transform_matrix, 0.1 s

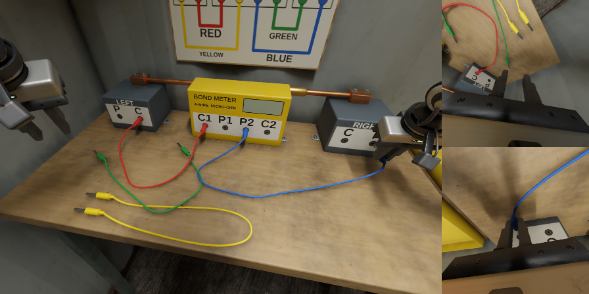R 587 -231 59, 36 0 -93, -13 99 -5, 13. L 305 405 184, 26 27 -93, -72 70 0, 32. Base. Head 18 41. Camera 120 26 396, 72 24 -65, 31 -95 0
right matrix: -0.925 -0.132 0.357 0.587 -0.142 0.990 -0.002 -0.231 -0.353 -0.052 -0.934 0.059; gripper: 0.013
left matrix: -0.646 -0.718 0.260 0.305 -0.664 0.696 0.272 0.405 -0.376 0.003 -0.926 0.184; gripper: 0.032
base: 0.000 0.000 0.000
head: 0.320 0.711

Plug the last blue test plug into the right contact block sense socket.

right matrix: -0.925 -0.133 0.357 0.601 -0.143 0.990 -0.002 -0.229 -0.353 -0.052 -0.934 0.059; gripper: 0.000
left matrix: -0.646 -0.718 0.260 0.305 -0.664 0.696 0.272 0.405 -0.376 0.003 -0.927 0.184
head: 0.322 0.711
